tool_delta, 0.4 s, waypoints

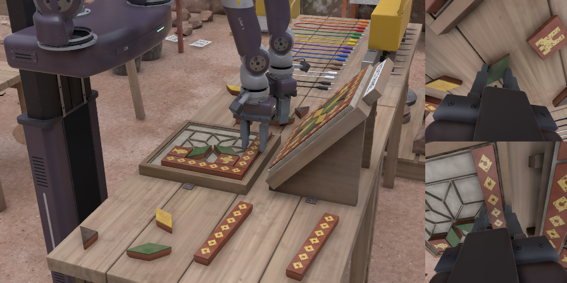R 88 657 1269, 0 100 0, 93 0 -38, 36. L 173 680 1479, 0 100 -1, -41 1 91, 33. Base. Camera 711, -1 45 89, 100 3 0

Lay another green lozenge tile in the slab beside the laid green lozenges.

R457487483500500493513 L529490464500499488467 B500500500
